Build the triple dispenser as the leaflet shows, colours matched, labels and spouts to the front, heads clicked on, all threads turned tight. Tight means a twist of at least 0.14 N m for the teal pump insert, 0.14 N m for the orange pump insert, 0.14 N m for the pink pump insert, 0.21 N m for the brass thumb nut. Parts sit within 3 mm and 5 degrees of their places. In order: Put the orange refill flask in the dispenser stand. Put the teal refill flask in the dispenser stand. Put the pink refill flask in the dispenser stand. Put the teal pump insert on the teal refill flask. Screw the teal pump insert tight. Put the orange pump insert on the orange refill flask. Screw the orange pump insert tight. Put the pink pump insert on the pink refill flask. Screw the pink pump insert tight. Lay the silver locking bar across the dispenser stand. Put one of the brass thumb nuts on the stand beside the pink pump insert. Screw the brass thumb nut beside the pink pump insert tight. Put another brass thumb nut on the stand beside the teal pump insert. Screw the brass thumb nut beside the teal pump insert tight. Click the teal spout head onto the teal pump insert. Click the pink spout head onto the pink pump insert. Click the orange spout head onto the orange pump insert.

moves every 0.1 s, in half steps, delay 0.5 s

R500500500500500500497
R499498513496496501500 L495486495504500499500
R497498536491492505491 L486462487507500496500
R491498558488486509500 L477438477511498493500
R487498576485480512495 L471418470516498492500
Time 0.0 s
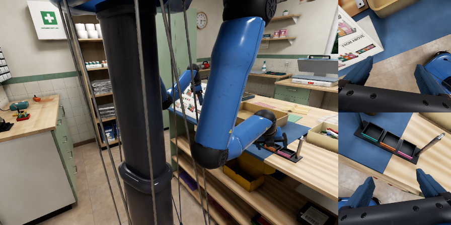C521 R614614416547580537585469458094e523566346 L550588524526595517497518402094e487564458

R478496582481476513500 L468406467522498488500
R471494578481474513497 L468404465523498486500
R463494572485474512500 L466404466523498486500
R453494564487472512500 L466402466524500483500
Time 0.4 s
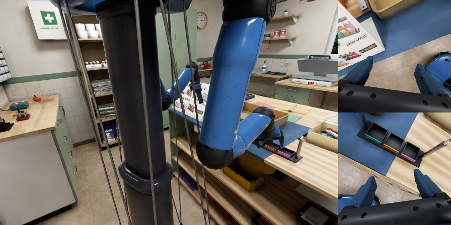C521 R613614423542584535589470465085e530569348 L547580521529593522499524403094e485565456

R442492553488470509500 L471412470523500484500
R433492543490468509500 L477430477517500487500
R434494532492472508500 L486456485512500491500
R443494519495478505500
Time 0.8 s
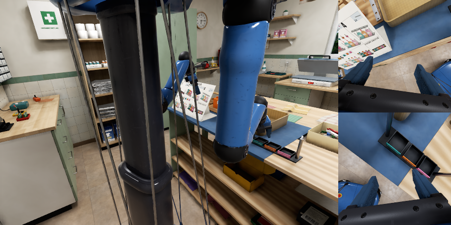C521 R608613440528591530596475486077e544572359 L540559513538584538504540408094e481567450

R463496508499486502500
hold
R498500501
hold
